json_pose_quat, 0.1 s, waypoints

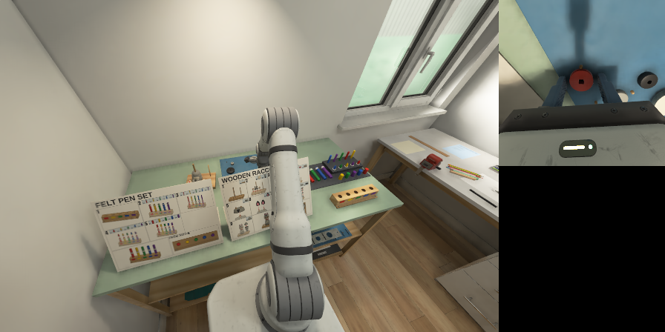R 620 -152 23, 0 0 -100, 93 -36 0, 53. Base. Camera 3 124 755, 70 -23 -68, -31 -95 0
{"arm": {"position": [0.620, -0.152, 0.023], "rotation": [0.001, 0.825, 0.565, -0.002], "gripper": 0.053}, "base": [0.000, 0.000, 0.000]}

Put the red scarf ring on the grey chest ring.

{"arm": {"position": [0.619, -0.152, 0.023], "rotation": [0.000, 0.825, 0.566, 0.001], "gripper": 0.030}}
